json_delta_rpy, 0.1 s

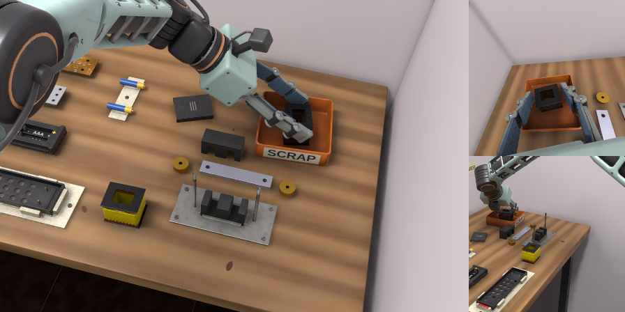R 730 -165 52, 31 -69 -66, -91 -42 1, 65. Camera 117 -292 727, 57 21 -79, 41 -91 6

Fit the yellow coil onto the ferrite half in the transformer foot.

{"arm": {"position": {"x": 0.2, "y": 0.6, "z": 19.7}, "rotation": {"roll": 0.2, "pitch": 0.0, "yaw": 0.0}}}
